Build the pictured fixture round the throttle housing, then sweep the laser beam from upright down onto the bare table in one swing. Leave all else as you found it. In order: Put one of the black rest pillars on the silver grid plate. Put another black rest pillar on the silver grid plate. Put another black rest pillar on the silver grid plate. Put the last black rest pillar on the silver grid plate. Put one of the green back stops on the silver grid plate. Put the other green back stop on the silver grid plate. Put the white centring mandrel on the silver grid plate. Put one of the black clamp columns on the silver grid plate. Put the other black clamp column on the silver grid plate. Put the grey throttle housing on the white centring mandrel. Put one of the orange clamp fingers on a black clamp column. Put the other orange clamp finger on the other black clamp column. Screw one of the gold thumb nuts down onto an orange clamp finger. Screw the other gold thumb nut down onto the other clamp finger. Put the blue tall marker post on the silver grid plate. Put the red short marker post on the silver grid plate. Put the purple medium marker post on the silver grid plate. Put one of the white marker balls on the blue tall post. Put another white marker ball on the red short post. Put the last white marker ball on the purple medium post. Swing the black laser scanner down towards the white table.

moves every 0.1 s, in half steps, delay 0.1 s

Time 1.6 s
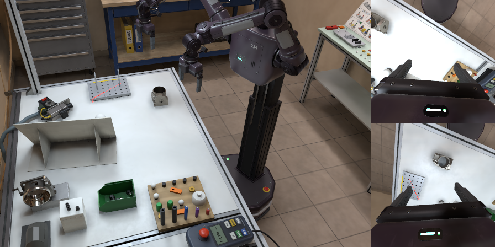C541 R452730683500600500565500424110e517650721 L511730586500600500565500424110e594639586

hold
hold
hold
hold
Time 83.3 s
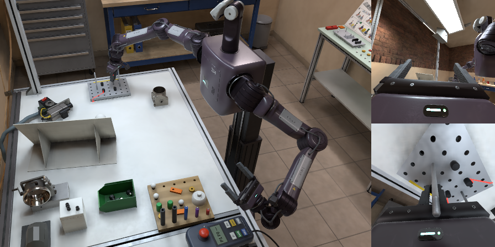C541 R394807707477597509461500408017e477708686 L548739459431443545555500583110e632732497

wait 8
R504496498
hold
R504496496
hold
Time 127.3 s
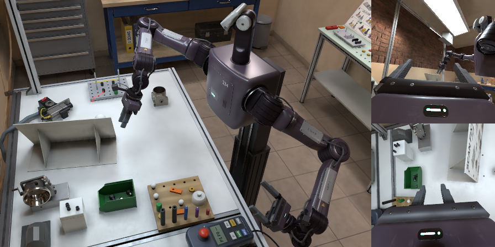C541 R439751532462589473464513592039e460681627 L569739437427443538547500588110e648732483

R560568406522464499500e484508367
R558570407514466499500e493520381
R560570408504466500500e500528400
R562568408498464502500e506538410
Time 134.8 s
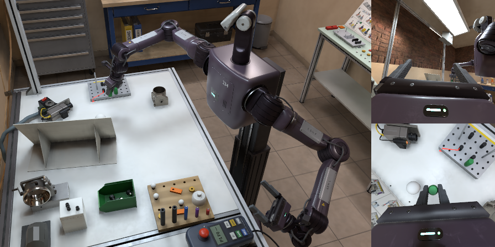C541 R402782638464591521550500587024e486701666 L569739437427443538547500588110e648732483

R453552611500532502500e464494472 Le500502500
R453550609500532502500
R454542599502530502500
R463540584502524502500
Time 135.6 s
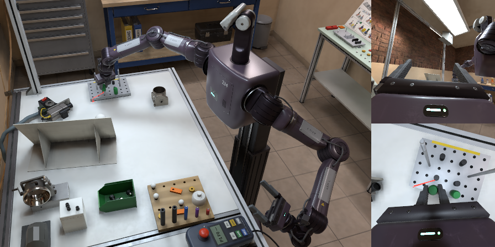C541 R385802677474591533579500561024e470704650 L568739437427443538547500588110e648732483

R500512498500500500500
hold
hold
hold
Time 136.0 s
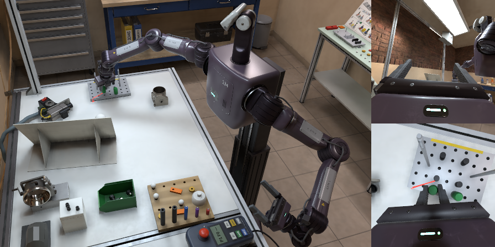C541 R385805677474590534579500561024e469706648 L568739437427443538547500588110e648732483

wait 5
R504496498
hold
hold
hold
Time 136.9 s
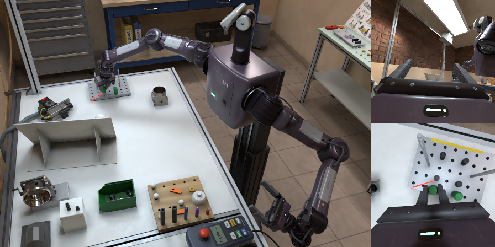C541 R385804677474590534579500561024e469706649 L569739437427443538547500588110e648732483

R502494498
R502492498
hold
hold
hold
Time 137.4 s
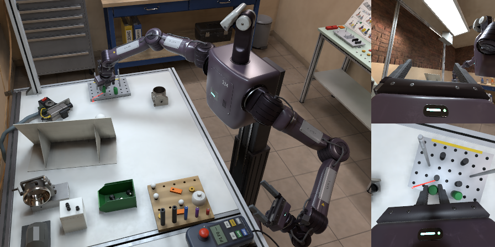C541 R385804677474590534579500561024e469705649 L568739437427443538547500588110e648732483

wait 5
R502498500
R502502500
R502506500
R502508500
R504510500
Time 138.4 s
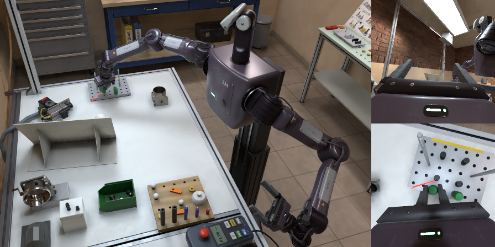C541 R385805677474591534579500561024e469706648 L568739437427443538547500588110e648732483

R504510500
R502508500
R502508500
R502508500
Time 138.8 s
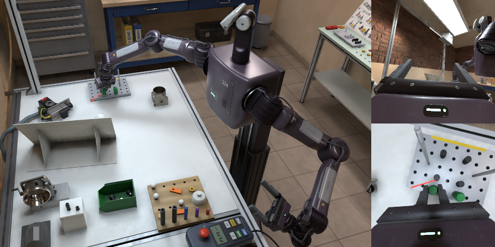C541 R385808677474590534579500561024e468707647 L569739437427443538547500588110e648732483

R502508500
R502508500
R502506500
R502502500
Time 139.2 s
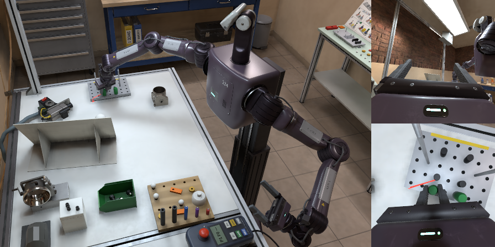C541 R385810677474591534579500561024e467709646 L568739437427443538547500588110e648732483

hold
R502498500
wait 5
R504498500500500500511
hold
hold
hold
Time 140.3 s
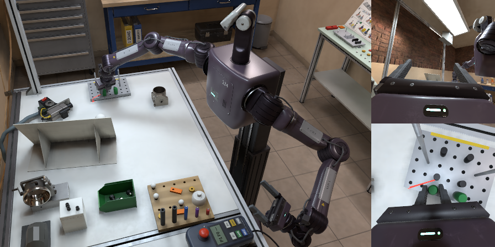C541 R385810677474591534579500561035e467709646 L568739437427443538547500588110e648732483

hold
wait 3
R502478500
R504458496
R517452477498502500500
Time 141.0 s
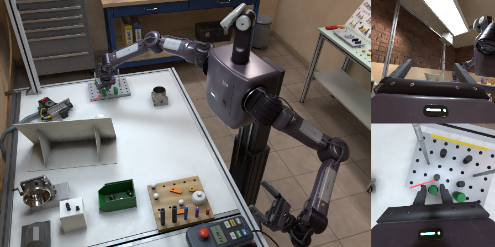C541 R385807677474590534579500561035e468708647 L568739437427443538547500588110e648732483

R535456452498504500500
R557466421496506498500
R572476398494508496500
R579482389492508496500
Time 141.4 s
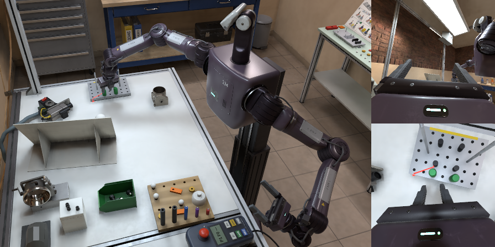C541 R394799664476592532581500558035e474702656 L569739437427443538547500588110e648732483

R579486387492508496500
R579488389494508494500
R581488389494510494500e491494491
R581488387492510496500e483492485
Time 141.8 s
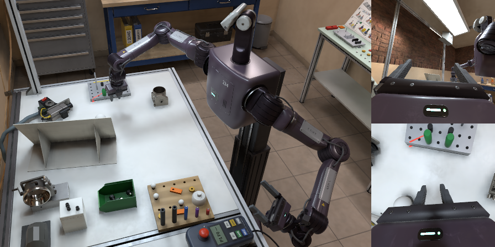C541 R411796639481594529584501554035e479701660 L569739437427443538547500588110e648732483

R581490387492508496500e479492479
R581490387492508494500
R581492387492510494500
R581496385492510494500e457492449
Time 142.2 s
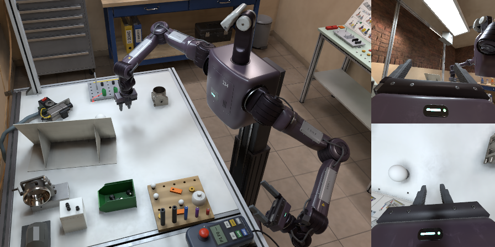C541 R430793612485596525588501547035e473700654 L569739437427443538547500588110e648732483

R581500387492508494500e452480437
R581502387492508496500e449470423
R581504387492508496500e449470411
R581504387492508496500e454476403
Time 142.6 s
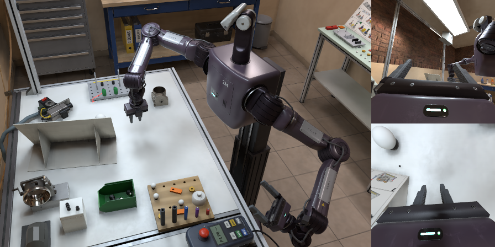C541 R448793587489597520591501542035e462694638 L569739437427443538547500588110e648732483

R581502389492508496500e460484397
R579504389492508496500e467482390
R579504389490508495500e477490386
R579504389492508496500e485502389
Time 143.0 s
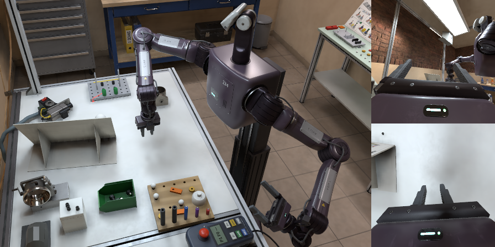C541 R465794562493599515593501536035e455691614 L569739437427443538547500588110e648731483

R577502391492510496500e497496382
R575502394492508498500e505494386
R568502404492506498500e510506404
R553502427492506498500e512514429
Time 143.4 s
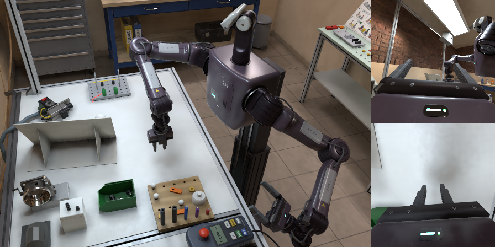C541 R481795538496599511595501531035e456691589 L569739437427443538547500588110e648732483

R535500454
R517500479498502498500
hold
R500498504498500500500
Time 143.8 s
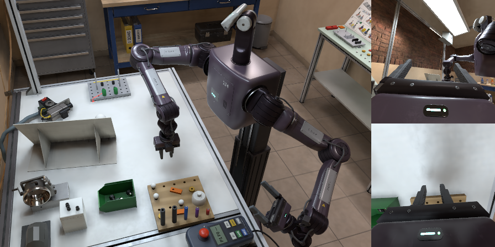C541 R486795532497600510596500528035e457692583 L569739437427443538547500588110e648732483

hold
hold
hold
hold
R500500504
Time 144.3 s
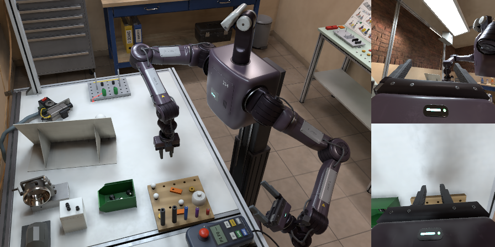C541 R486795532497600509596500528035e457692583 L569739437427443538547500588110e648732483

R498500506
hold
hold
R502500502
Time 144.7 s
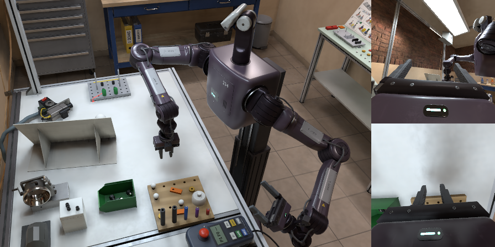C541 R486795532497600509596500529035e457693584 L569739437427443538547500588110e648732483

hold
B497503504
B487511515
R504498502 B476520527
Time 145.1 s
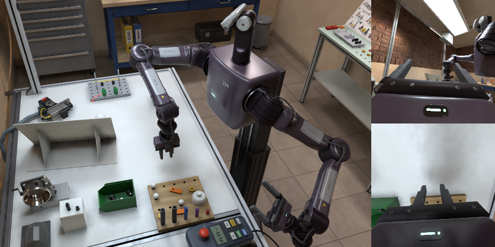C541 R488796530498600509595500530035e460693581 L572739437426444537545500589110e653732484

B470525533
B472524531
B482516520
hold
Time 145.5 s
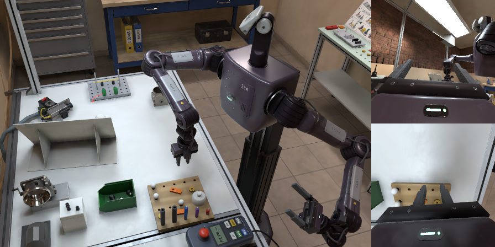C541 R510794520495600509592501539035e473693568 L603740434424442530537500593110e674731489

hold
hold
hold
hold
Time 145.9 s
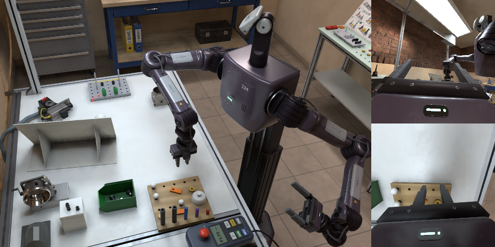C541 R504796521497600508592500538035e472693570 L596738435423444531537500593110e673732489

hold
hold
hold
hold
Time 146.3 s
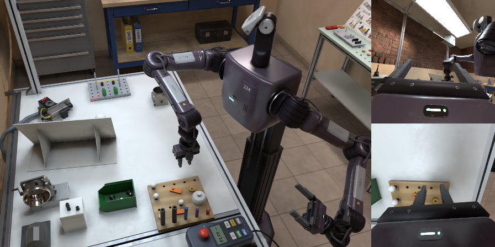C541 R508795520496600509592501539035e473693568 L600739434424443530537500593110e673731489

hold
R513496481498502500495
R529492454496504500500e519498457
R543490423494504498500e534484434 L506500500
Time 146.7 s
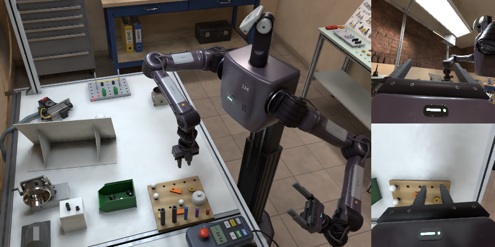C541 R508795517497600508593500537035e473693567 L598739435424443531537500593110e673732489

R550488401492506498500e545486423
R553486393492508498500e549504423
R550488399492508496500e548508433
R537496426492506498500
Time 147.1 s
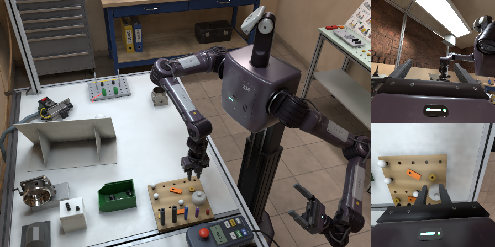C541 R520792492500600503595500532030e485692548 L599739434424443531537500593110e673732489

R523504455494504500500
R513512479
R504518494
R500512502
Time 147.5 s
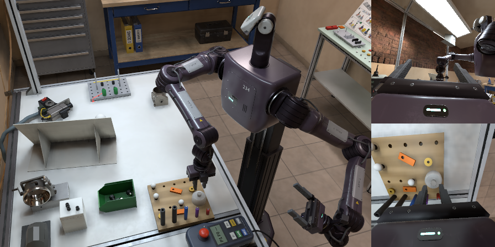C541 R524794486500600500595500530030e489694544 L599739434424443531537500593110e673732489

hold
hold
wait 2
R502520500
R504540500
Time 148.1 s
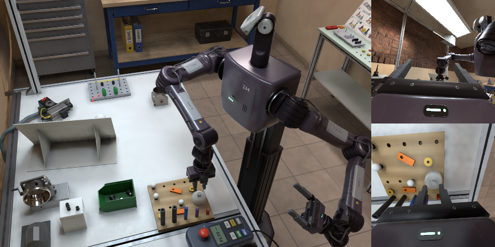C541 R524796486500600500595500530030e489696543 L599739434424443531537500593110e673732489

R504548500
R502542502498500498500
R500524502
hold
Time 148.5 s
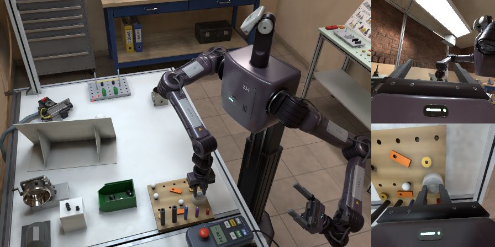C541 R524806485501600500595499530030e490701542 L599739434424443531537500593110e673732489

hold
R502498504500500500479
hold
hold
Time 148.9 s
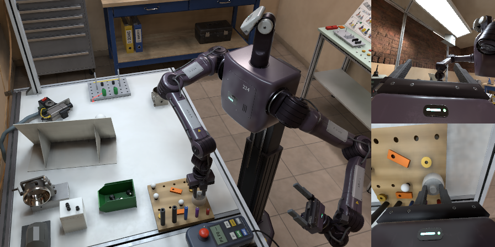C541 R524806485501600500595499530030e490701542 L599739434424443531537500593110e673732489

hold
hold
hold
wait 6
R502478504
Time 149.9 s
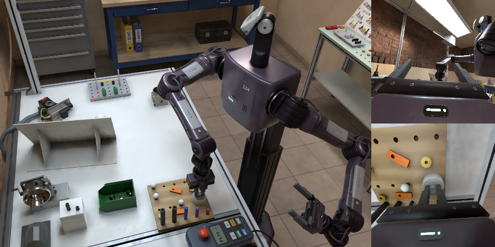C541 R524806485501600500595499530017e490701542 L599739434424443531537500593110e673732489

R498458508500502502500
R482446525500506502500e479462523
R465442550500508500500e461460546
R443446577500514500500e445462573
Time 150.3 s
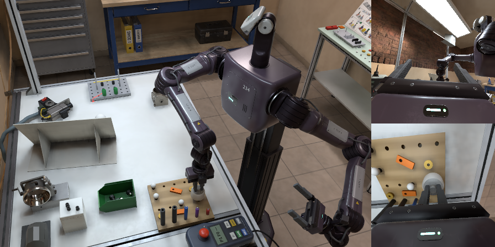C541 R520795490500600500596500527017e485694548 L599739434424443531537500593110e673731489

R428454596500518500500e438466598
R421456603498518498500e441470617
R421454603496518498500e450470629
R421456603494518500500e463474638
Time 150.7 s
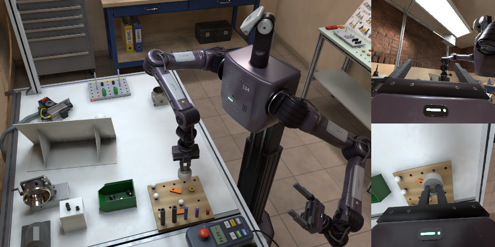C541 R506787509501600498599500515017e474689566 L599739434424443531537500593110e673732489

R424458601492520500500e477480649
R424456599488520499500e494488658
R422456599486518501500e512498667
R422456599482518501500e533514672
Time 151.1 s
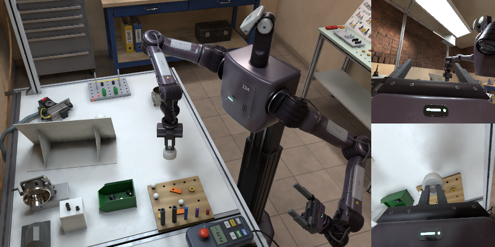C541 R488777530500599490600500500017e469684600 L599739434424443531537500593110e673731489

R422456597480520503500e554526670
R424458593480518503500e569536651
R430462588482516503500
R448470567486514501500
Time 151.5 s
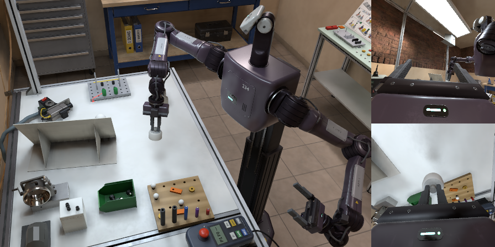C541 R469767553496596473599500485017e484692644 L599739435424443531537500593110e673731488

R465480542490510501500
R481490519
R496496506
hold
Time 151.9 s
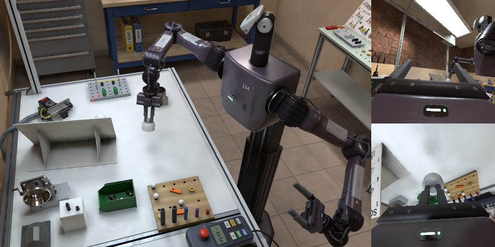C541 R464765559494595469598500481017e490696650 L599739434424443531537500593110e673731488

hold
hold
hold
B502497499
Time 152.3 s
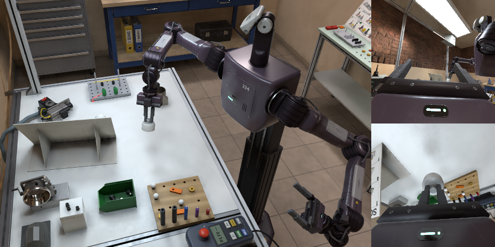C541 R464765559494595469598500481017e490696650 L599739434424443531537500593110e673731488

B507487495
B514474489
B520462484
B525453480
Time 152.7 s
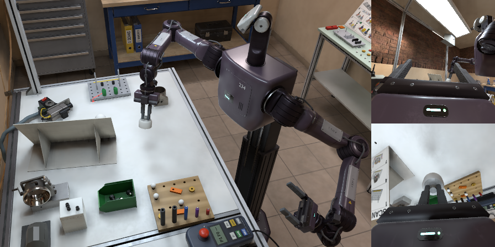C541 R456764567493595470598501478017e482696658 L586739438425443533540500592110e661731491

B527450479
B526452480
B522458483
B516468487
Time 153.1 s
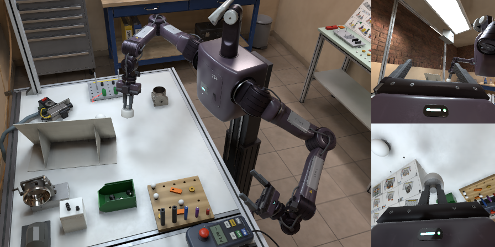C541 R432765587492595470596499472017e467696675 L555739452426444538546500589110e636731498

B509482492
hold
hold
hold
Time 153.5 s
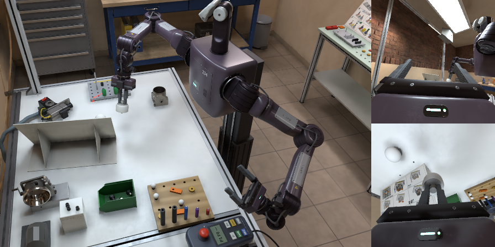C541 R430765592491595470596500471017e464696680 L550739454427443539547500588110e630731500

hold
hold
hold
hold
